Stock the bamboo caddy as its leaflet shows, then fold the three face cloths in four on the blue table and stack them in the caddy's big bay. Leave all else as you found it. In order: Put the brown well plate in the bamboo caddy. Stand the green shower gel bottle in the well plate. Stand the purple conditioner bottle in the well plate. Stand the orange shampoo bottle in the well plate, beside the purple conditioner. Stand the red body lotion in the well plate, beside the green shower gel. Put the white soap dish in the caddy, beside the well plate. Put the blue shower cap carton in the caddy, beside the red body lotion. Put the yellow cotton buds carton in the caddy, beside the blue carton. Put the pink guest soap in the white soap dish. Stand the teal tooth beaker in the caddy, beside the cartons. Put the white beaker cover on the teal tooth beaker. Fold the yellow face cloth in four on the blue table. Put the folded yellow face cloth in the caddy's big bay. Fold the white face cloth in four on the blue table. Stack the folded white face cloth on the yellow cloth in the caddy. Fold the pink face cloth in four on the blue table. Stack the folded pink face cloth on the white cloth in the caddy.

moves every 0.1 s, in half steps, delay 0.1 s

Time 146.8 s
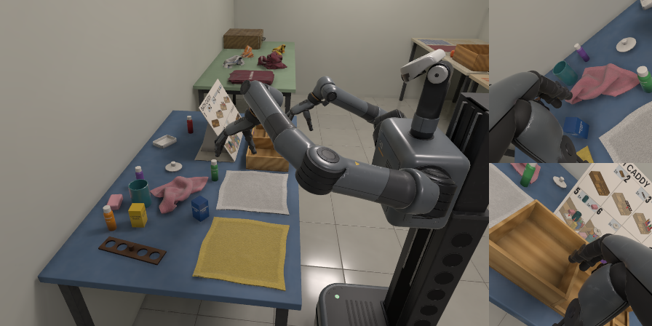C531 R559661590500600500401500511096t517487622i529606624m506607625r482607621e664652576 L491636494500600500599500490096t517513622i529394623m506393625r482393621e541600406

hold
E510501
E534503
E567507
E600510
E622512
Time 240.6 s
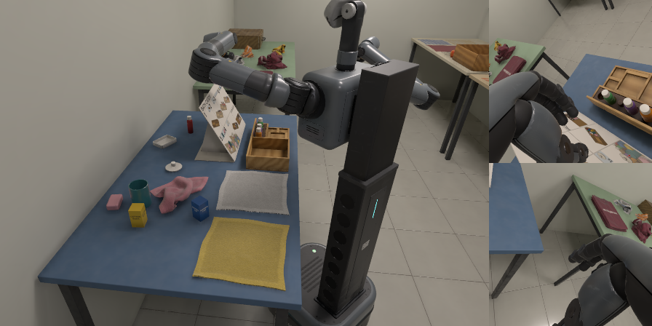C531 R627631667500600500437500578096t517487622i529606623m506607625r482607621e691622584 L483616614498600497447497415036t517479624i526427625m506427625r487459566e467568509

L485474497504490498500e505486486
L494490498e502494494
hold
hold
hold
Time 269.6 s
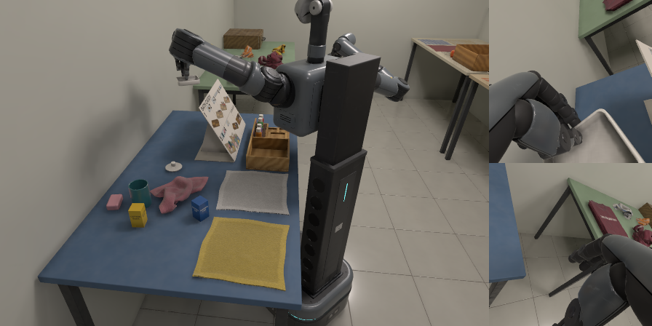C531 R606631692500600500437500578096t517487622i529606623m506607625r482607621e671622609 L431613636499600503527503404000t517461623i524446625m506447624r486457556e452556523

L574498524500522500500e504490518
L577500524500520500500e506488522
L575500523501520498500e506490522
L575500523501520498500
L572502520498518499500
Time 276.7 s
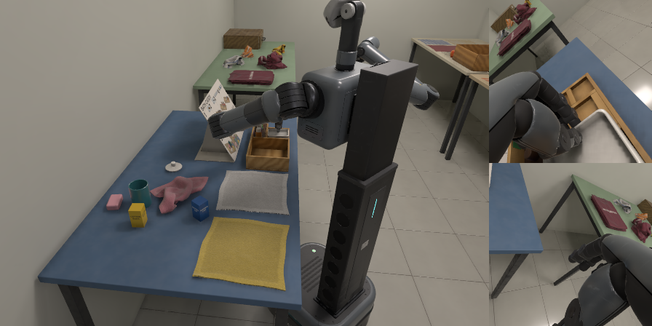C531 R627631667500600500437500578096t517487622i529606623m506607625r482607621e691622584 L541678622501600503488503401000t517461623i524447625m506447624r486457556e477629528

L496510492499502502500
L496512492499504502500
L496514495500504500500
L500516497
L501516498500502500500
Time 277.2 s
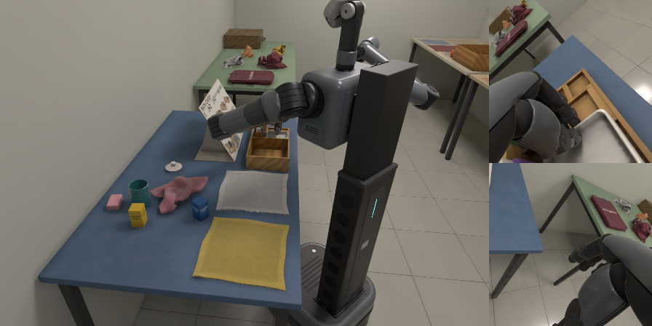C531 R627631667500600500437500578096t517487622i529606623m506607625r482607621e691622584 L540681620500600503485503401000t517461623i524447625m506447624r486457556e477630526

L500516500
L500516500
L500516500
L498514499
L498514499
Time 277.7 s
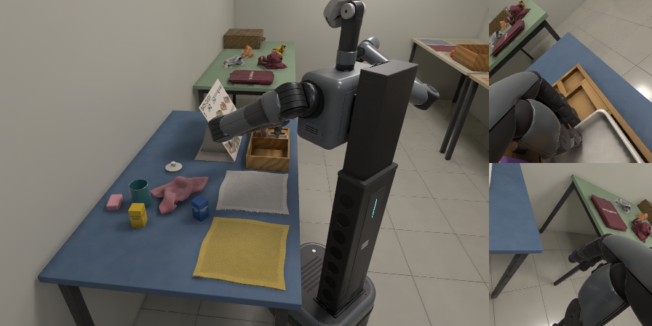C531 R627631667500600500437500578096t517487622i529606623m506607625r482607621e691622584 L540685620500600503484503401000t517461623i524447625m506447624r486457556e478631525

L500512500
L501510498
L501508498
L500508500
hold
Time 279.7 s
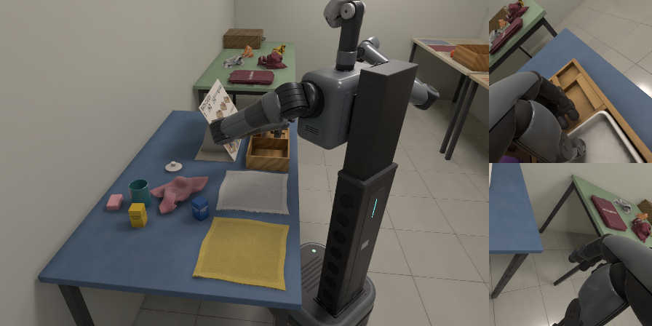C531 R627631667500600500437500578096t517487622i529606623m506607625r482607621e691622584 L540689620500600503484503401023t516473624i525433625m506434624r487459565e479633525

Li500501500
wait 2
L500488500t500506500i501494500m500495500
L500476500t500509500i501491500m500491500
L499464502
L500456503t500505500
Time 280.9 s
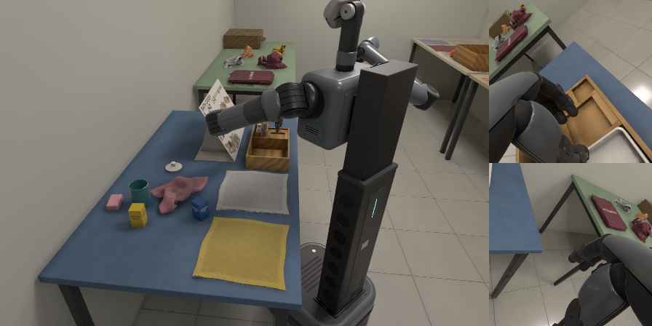C531 R627631667500600500437500578096t517487622i529606623m506607625r482607621e691623584 L540672620500600503482503402039t517481624i526426625m506425624r487460566e474624527

L492442480497510500500
L495464486
hold
hold
hold
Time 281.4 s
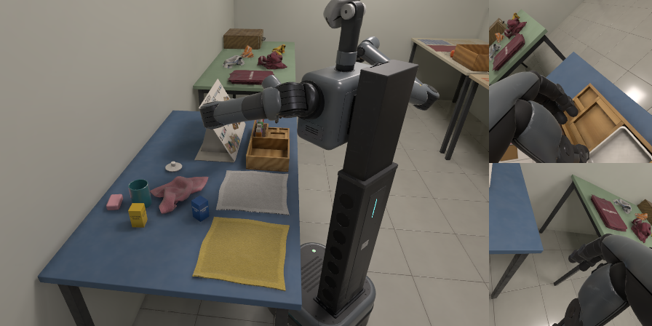C531 R627631667500600500437500578096t517487622i529606623m506607625r482607621e691623584 L539660616500600501476501403039t517481624i526426625m506425624r487460566e471617526

B500500503
B500500511
B500500524
R497500500 B500500538
L496500499 B500500549
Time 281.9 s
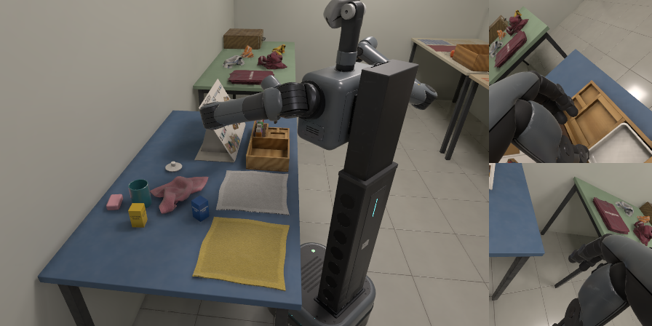C531 R623631668500600500435499576096t517487622i529606623m506607625r482607621e689623587 L536660615500600500479500402039t517481624i526426625m506425624r487460566e471617522

R496498499 B500500558
B500500565
R499498499 L500500497 B500500571
R499500499 B500500576
B500500578
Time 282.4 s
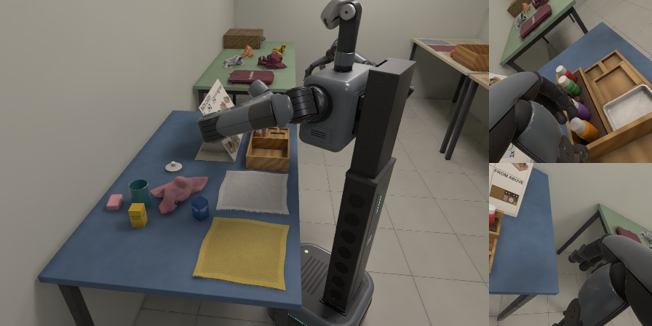C531 R588631671500600500420500560096t517487622i529606623m506607625r482607621e672622607 L516660600500600500501500400039t517481624i526426625m506425624r487460566e473617495

B500500578
B500500575
B500500571
B500500564
B500500556
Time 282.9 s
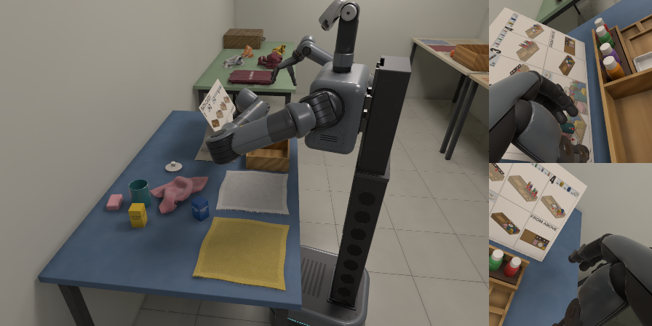C531 R542631663500600500405500532096t517487622i529606623m506607625r482607621e638622628 L495660572500600501531501405039t517481624i526426625m506425624r487460566e487617457

B500500546
R503500501 L501500502 B500500534
B500500522
B500500510
R503500503 L503500503
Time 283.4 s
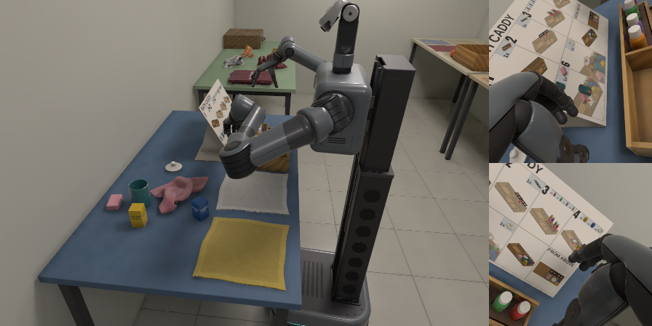C531 R523631654500600500402500519096t517487622i529606623m506607625r482607621e625622633 L488660559500600501544501410039t517481624i526426625m506425624r487460566e495617446

hold
hold
hold
hold
hold
L495498497502498500500
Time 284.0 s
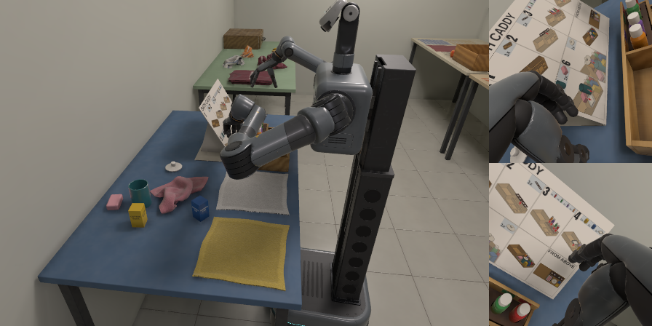C531 R523631655500600500402500519096t517487622i529606623m506607625r482607621e626623632 L488660559500600501544501410039t517481624i526426625m506425624r487460566e495617446

L487496489503496497500e511514485
L478492477505494495500e518522475
L467490465507492494500e526528465
L455490451509488494500e535532456
L445494435509486494500e545536448
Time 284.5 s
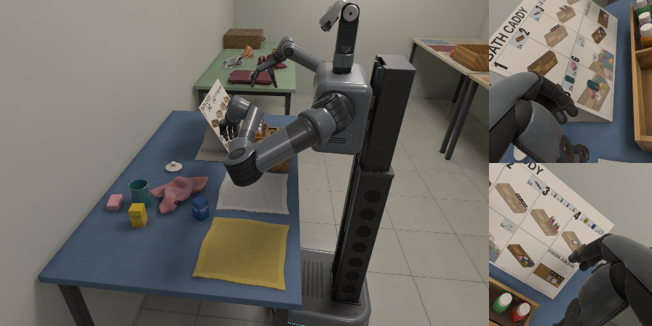C531 R523631655500600500402500519096t517487622i529606623m506607625r482607621e626623632 L484659555503600504548502412039t517481624i526426625m506425624r487460566e499621441

L441496420507484494500e554536443
L439500402505482497500e563532439
L439504385504480499500e570526435
L443508372500480500500e575520436
L452510366496482501500e576512440
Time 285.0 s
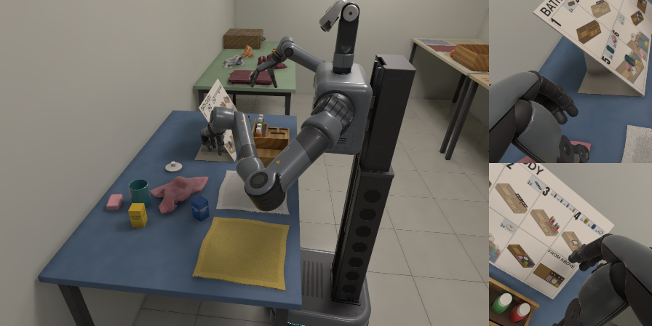C531 R523631655500600500402500519096t517487622i529606623m506607625r482607621e626623632 L468658531506599512561506421039t517481624i526426625m506425624r487460566e514630425

L462510365494482501500e575502444
L474508368490484502500e572494449
L482506379489488505500e566490457
L490504393489490505500e557486463
L496500410488492503500e547484472
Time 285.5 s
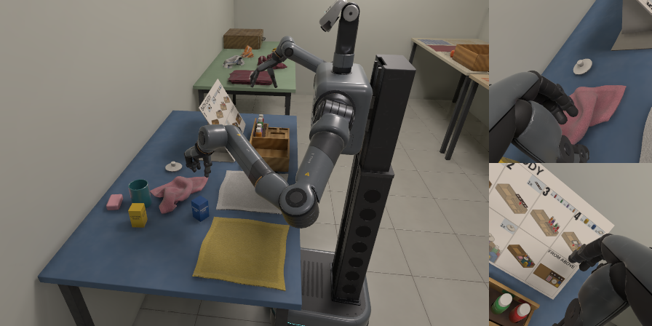C531 R523631655500600500402500519096t517487622i529606623m506607625r482607621e626623632 L458660493502600506573503432039t517481624i526426625m506425624r487460566e538629408

L500498432490496502500e534486481
L499498453492498502500
L500500475
L500500492
hold
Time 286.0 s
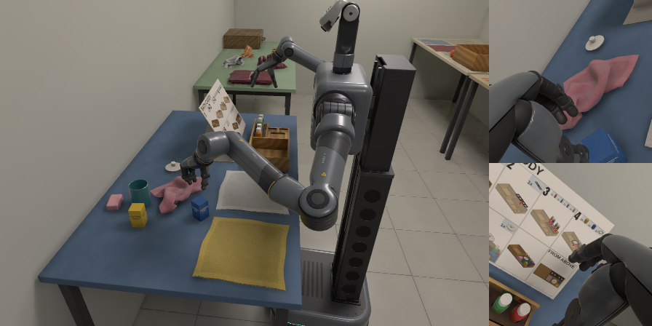C531 R523631655500600500402500519096t517487622i529606623m506607625r482607621e626622632 L458660479500600501575501434039t517481624i526426625m506425624r487460566e543627405

hold
L500500500
L500504500t500505500i501495500m500495500
L500508500t500511500i501489500m500489500
L502510500i501489500
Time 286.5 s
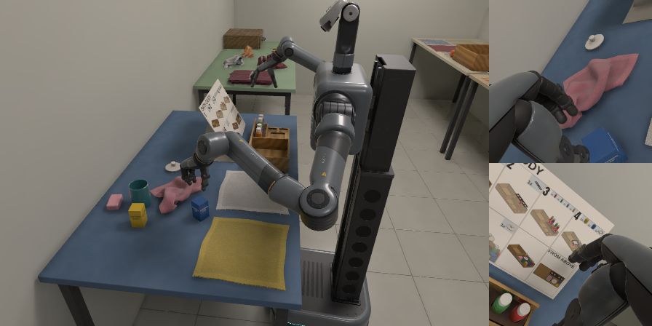C531 R523631655500600500402500519096t517487622i529606623m506607625r482607621e626622632 L458661479500600500575500434045t517484624i526423625m506422624r487460566e543627405

L502514500t500507500
L502518501i500498500
L500520500m500499500
L500520500
L500520500
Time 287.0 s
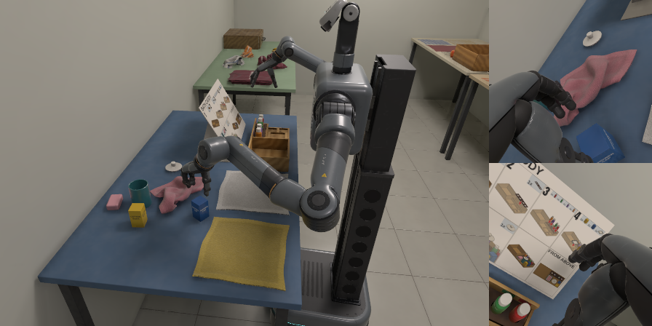C531 R523631655500600500402500519096t517487622i529606623m506607625r482607621e626622632 L458665479500600500575500434062t517493624i527414625m506414624r487460566e544628405

L500522500
L500522500
L500524500
L500528500
L500530500
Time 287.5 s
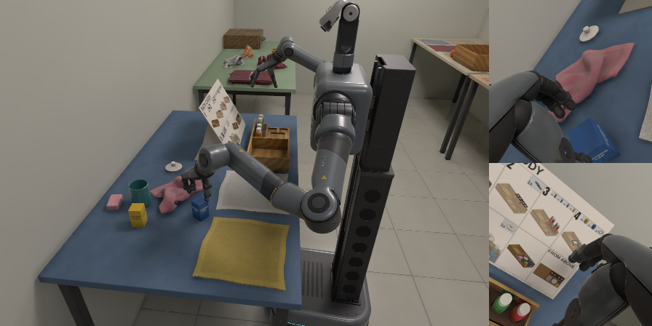C531 R523631655500600500402500519096t517487622i529606623m506607625r482607621e626622632 L458671479500600500575500434062t517493624i527414625m506414624r487460566e545630406

L500530500
L500530500
L502528500
L502522500
L500518500
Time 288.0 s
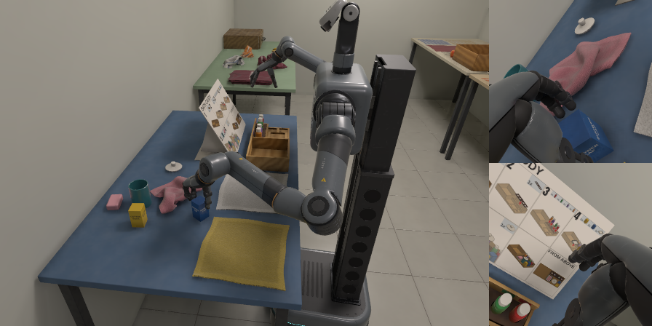C531 R523631655500600500402500519096t517487622i529606623m506607625r482607621e626622632 L458680479500600500575500434062t517493624i527414625m506414624r487460566e547634407

L500510500
hold
L500500500
hold
Lt500497500i500502500m500503500
Lt500495500i500504500m500505500
Lm500505500
Lt500496500i500504500m500505500
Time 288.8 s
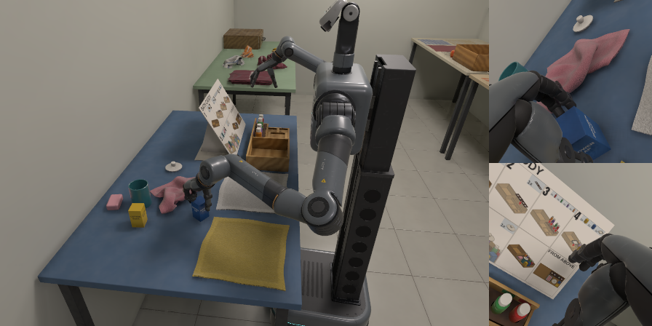C531 R523631655500600500402500519096t517487622i529606623m506607625r482607621e626622632 L458681479500600500575500434058t517491624i527416625m506417624r487460566e547634408

Lt500496500i500504500m500505500
Lt500496500i500505500m500505500
Lt500496500i500505500m500505500
Lt500496500i499505500m500505500
Lt500496500i499506500m500505500
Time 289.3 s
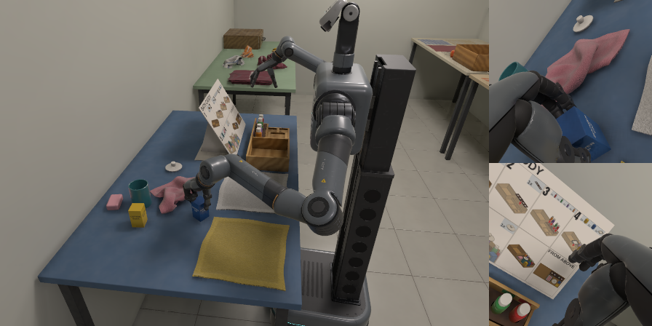C531 R523631655500600500402500519096t517487622i529606623m506607625r482607621e626622632 L458681479500600500575500434045t517485624i526423625m506424624r487460566e547634408

Lt500501500i499506500m500500501
Li500503500m500499500
Lt500494499i500502499m500502499
Lt501487498i500503499m500505498r500500497
Lt501484497i500506498m500507498
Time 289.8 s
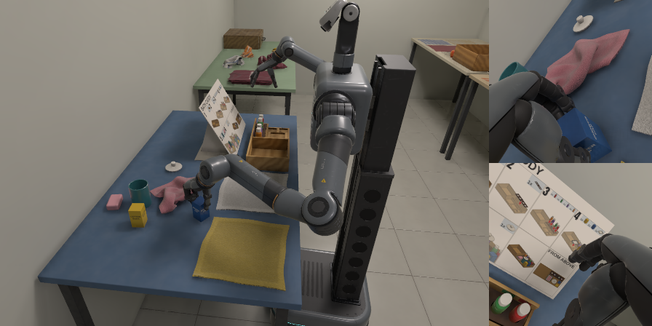C531 R523631655500600500402500519096t517487622i529606623m506607625r482607621e626622632 L458681479500600500575500434041t517485624i526428625m506426625r487460566e547634408

Lt501487498r500500497
Lt501487498i499508498m500507498r500500497
Li499508499r500500497
Li499507499r500500497
hold
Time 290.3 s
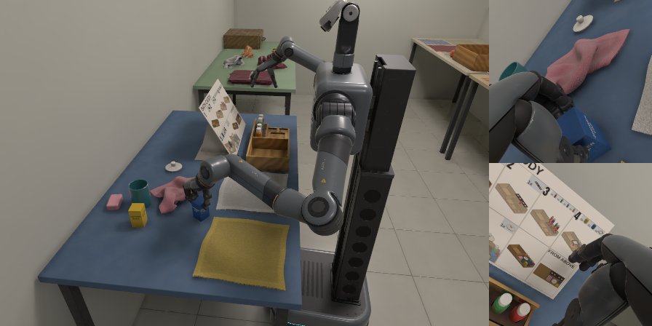C531 R523631655500600500402500519096t517487622i529606623m506607625r482607621e626622632 L458681479500600500575500434038t517482623i526428624m506428624r487460561e547634408

Lr500499497
hold
hold
L500484500r500499499
L500466500
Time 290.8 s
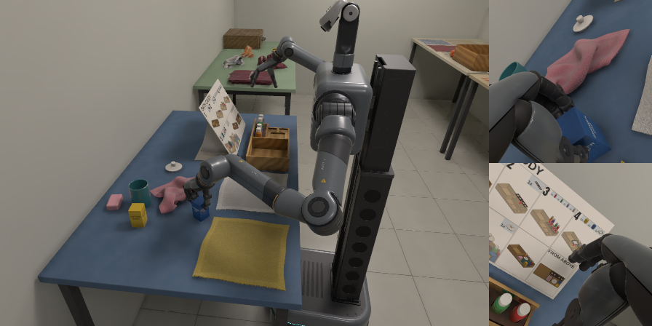C531 R523631655500600500402500519096t517487622i529606623m506607625r482607621e626622632 L458680479500600500575500434038t517482623i526428625m506428624r487459557e547634407

L500452500
L503442503
L506432517500504500500
L513430534500508500500
L519442553498508499500
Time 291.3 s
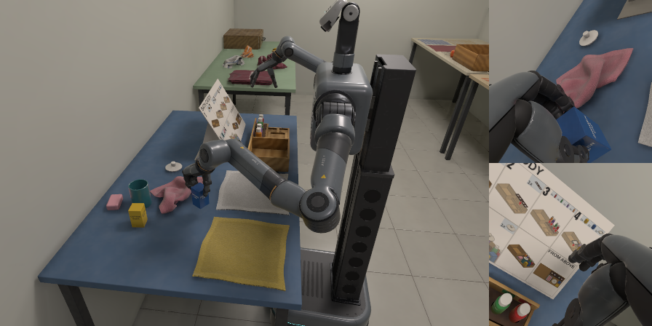C531 R523631655500600500402500519096t517487622i529606623m506607625r482607621e626622632 L459666481499600500574501432038t517482623i526428625m506428624r487458557e545630406

L525454568500508498500
L529464577500508500500
L532470581500506500500
L533476583502506500500
L533480583502508500500
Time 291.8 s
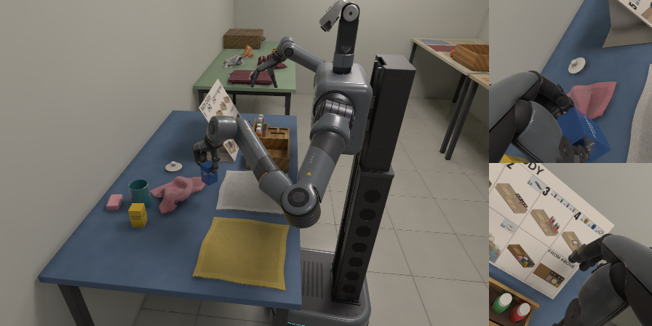C531 R523631655500600500402500519096t517487622i529606623m506607625r482607621e626622632 L467655501500600500569500428038t517482623i526428625m506428624r487458557e534630410

L533486584500508500500
L533490584500508500500
L535492584502510500500
L535492584502510500500
L535492584500510500500
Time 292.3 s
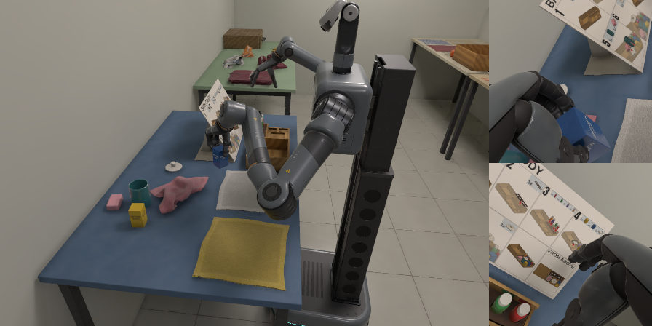C531 R523631655500600500402500519096t517487622i529606623m506607625r482607621e626622632 L476652523500600500563500422038t517482623i526428625m506428624r487458557e520634423

L535494584500510500500
L535496584502510500500
L537496582502510500500
L536496580500510500500
L533496576500508500500
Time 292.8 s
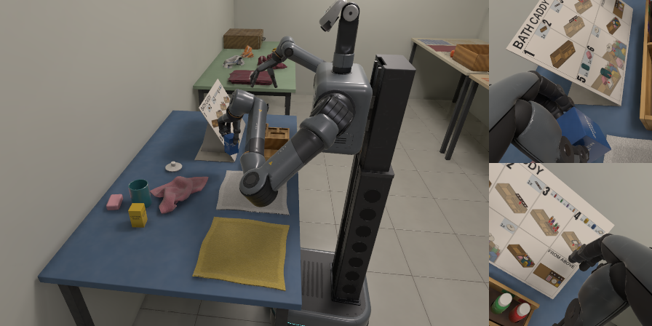C531 R523631655500600500402500519096t517487622i529606623m506607625r482607621e626622632 L487650548500600500555499416038t517482623i526428625m506428624r487458557e507638445

L529498567502508501500
L526500553502506501500
L516498531500504500500
hold
hold
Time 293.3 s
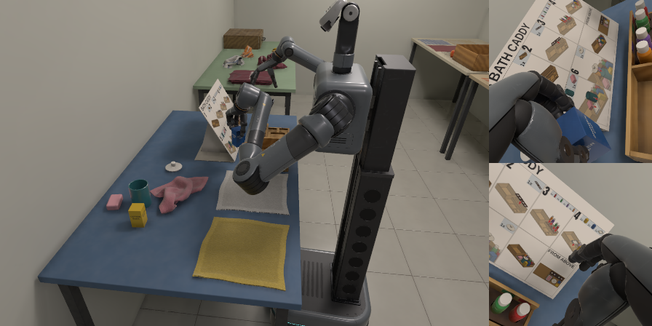C531 R523631655500600500402500519096t517487622i529606623m506607625r482607621e626622632 L492650560500600499551500414038t517482623i526428625m506428624r487458557e503638456

hold
hold
hold
B500500498
B500500489
B500500476
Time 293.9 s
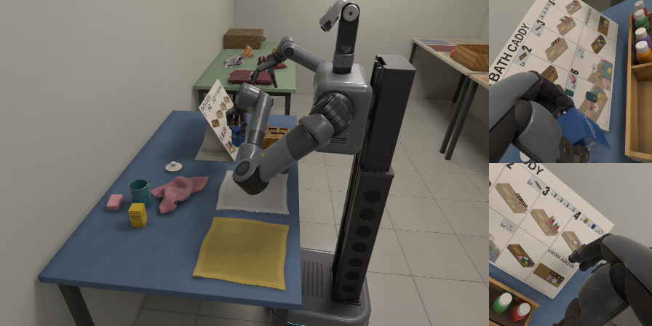C531 R524631655500600500402500520096t517487622i529606623m506607625r482607621e627622632 L492650561500600500550500413038t517482623i526428625m506428624r487458557e503638457

R502500501 L500500502 B500500463
B500500452
R505500503 B500500443
B500500435
B500500429
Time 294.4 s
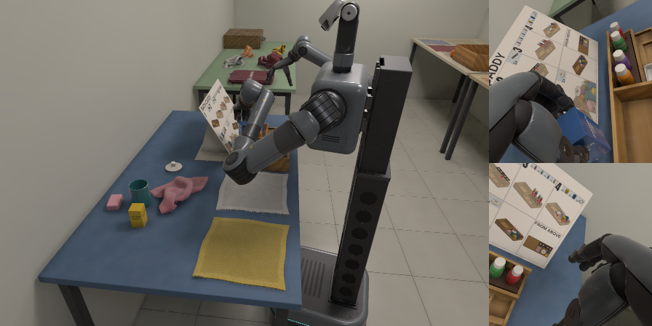C531 R547631665500600500406500535096t517487622i529606623m506607625r482607621e642623626 L500650576500600500536500407038t517482623i526428625m506428624r487458557e495638469

L503500501 B500500425
B500500423
B500500422
B500500423
B500500427
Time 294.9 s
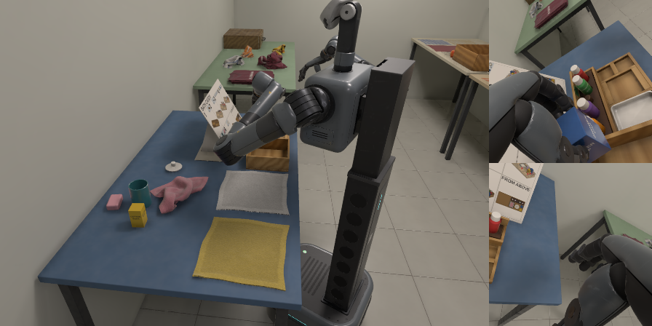C531 R590631671500600500420500560096t517487622i529606623m506607625r482607621e670623608 L520650600500600500508500400038t517482623i526428625m506428624r487458557e485638498

L499498499 B500500434
B500500442
B500500451
L498500499 B500500461
R497500500 B500500473
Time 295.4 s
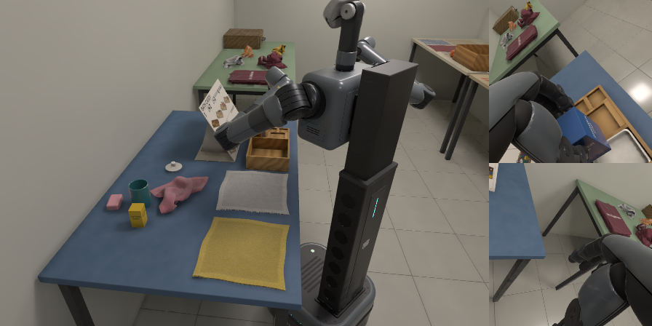C531 R624631668500600500435499576096t517487622i529606623m506607625r482607621e689623587 L540650614500600500485500401038t517482623i526428625m506428624r487458557e483638524

B500500485
R496500499 L497500498
hold
hold
R500498500
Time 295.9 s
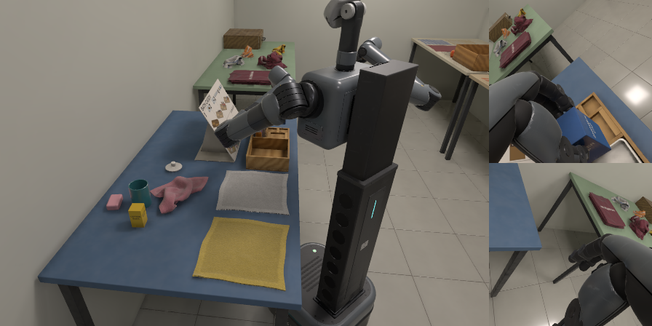C531 R629631667500600500439499579096t517487622i529606623m506607625r482607621e692623582 L544650616500600500482500402038t517482623i526428625m506428624r487458557e484638530

hold
hold
hold
L496500517
L495500535500498500500
L493502551500496500500
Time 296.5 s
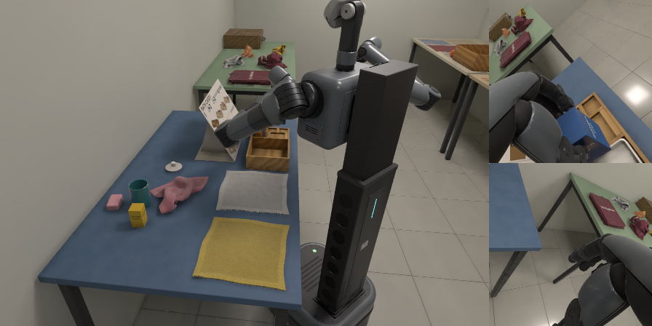C531 R629631667500600501438499579096t517487622i529606623m506607625r482607621e692622582 L543650617500600500482500402038t517482623i526428625m506428624r487458557e484638530

L492504560
L489510568500496500500
L486514573500494500500
L487520574503494500500
L488526572503494500500
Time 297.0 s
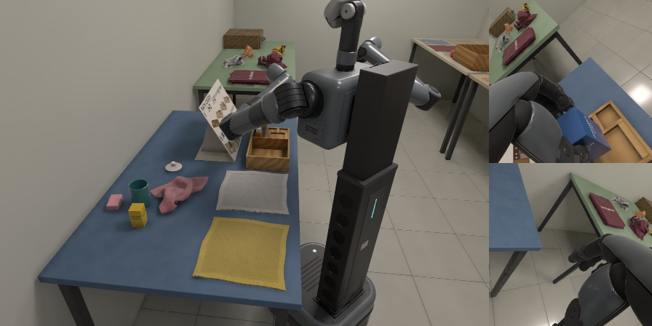C531 R629631667500600501438500579096t517487622i529606623m506607625r482607621e692622582 L540652634500600499486499401038t517482623i526428625m506428624r487458557e488635541

L490536564
L491544552502496501500
L492546536
L497544522
L498538510
